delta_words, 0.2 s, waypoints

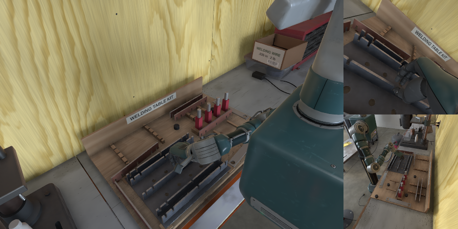R -19 675 530, -10 99 10, -64 -14 76, 9, tips 14 35 124, 23 59 125, 6 59 125, -10 43 56, -22 41 51. Base. Camera 749, -4 62 79, 100 6 0

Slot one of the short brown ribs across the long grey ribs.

R left 1 up 35 open 1t500500500i500501500m500499500r500498504l500499503 B499500500
